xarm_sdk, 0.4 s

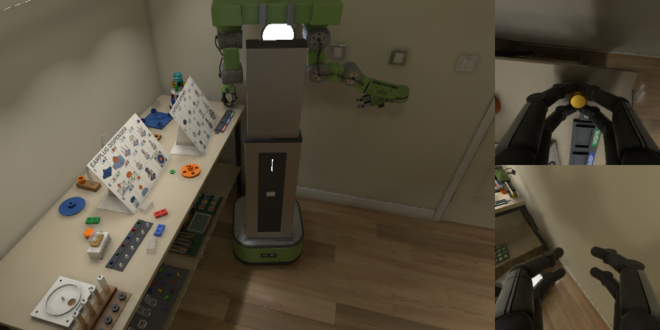R 264 -547 159, 67 51 -54, 60 -80 0, 40, tips 18 -28 147, 18 28 146, -18 28 146, -18 -28 147. L 492 240 22, 0 -1 -100, -20 -98 1, 0, tips 19 8 146, 18 -8 145, -18 -7 145, -18 8 145. Base. Camera -1484 116 1150, 77 0 -64, 0 -100 -1
right.set_servo_cartesian([263.9, -547.2, 159.5, 180.0, -57.5, 37.2])
right.set_gripper_position(271)
right.move_thumb(18.4, -28.1, 146.6)
right.move_index(18.4, 28.1, 146.5)
right.move_middle(-18.4, 28.1, 146.2)
right.move_ring(-18.4, -28.0, 146.6)
left.set_servo_cartesian([492.1, 239.7, 21.8, 179.6, -0.1, -11.6])
left.set_gripper_position(0)
left.move_thumb(19.2, 8.1, 145.5)
left.move_index(18.4, -7.7, 145.2)
left.move_middle(-18.4, -6.7, 145.3)
left.move_ring(-18.4, 8.2, 145.2)
base.move(0.0, 0.0, 0.0)

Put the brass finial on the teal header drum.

right.set_servo_cartesian([263.9, -547.3, 159.4, 180.0, -57.5, 37.2])
right.set_gripper_position(272)
right.move_thumb(18.4, -27.5, 146.9)
right.move_index(18.4, 28.6, 146.4)
right.move_middle(-18.4, 28.4, 146.2)
right.move_ring(-18.4, -28.0, 146.0)
left.set_servo_cartesian([490.8, 248.2, 45.5, 179.9, 0.3, -11.6])
left.move_thumb(18.2, 5.4, 144.8)
left.move_index(18.4, -2.9, 143.3)
left.move_middle(-18.4, -1.9, 143.5)
left.move_ring(-18.4, 3.5, 143.5)
base.move(0.1, 0.0, 0.0)
